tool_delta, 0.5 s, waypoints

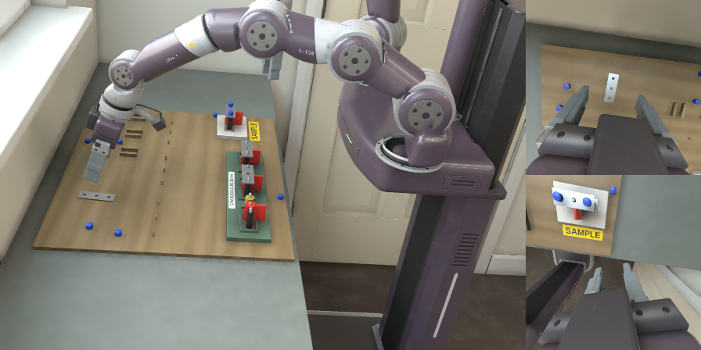R 86 614 1556, 0 100 -1, -38 1 92, 36. L -272 665 1087, -30 95 2, 2 -1 100, 86. Base. Camera 759, 5 52 85, 99 -11 0

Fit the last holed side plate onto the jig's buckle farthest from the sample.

R499500500 L502500507500501500500 B500500500
